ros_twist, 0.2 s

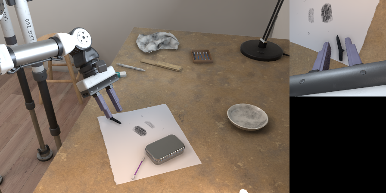R 647 174 37, 58 8 -81, 15 -99 1, 30. Camera 1240 -197 592, -62 52 -59, 64 77 -1

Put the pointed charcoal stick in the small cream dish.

twist: {linear: {x: 0.002, y: -0.002, z: -0.067}, angular: {x: 0.00, y: 0.00, z: 0.00}}
gripper: {position: 0.030}
